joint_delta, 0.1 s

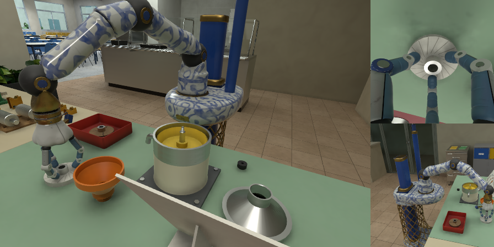R joints 10 61 -8 66 8 53 -109, 636 -145 32, 1 -1 -100, 0 100 -1, 48, tips 0 -31 147, 28 16 147, -28 16 147. Torso joints 555. Base. Camera 893 372 400, -82 -39 -42, -45 89 4

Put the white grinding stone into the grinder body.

R500500500500500500500477t500513500i489494500m511494500 B500500500
